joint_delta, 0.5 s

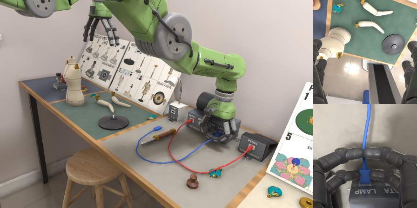R joints 20 18 19 40 152 95 57, 517 -352 31, -3 1 -100, 27 96 0, 0, tips 19 -8 131, 18 5 131, -18 13 130, -18 -15 130. L joints 0 6 55 57 105 165 -165, 547 200 302, 0 0 -100, 0 -100 0, 126, tips 18 74 147, 18 -74 147, -18 -74 147, -18 74 147. Torso joints 830. Base. Camera -192 -499 434, 81 45 -38, 51 -86 6

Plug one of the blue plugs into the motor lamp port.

R501494507508498504497501t500521482i500469471m500471477r500530477 L500500501500499500500500 B500500500
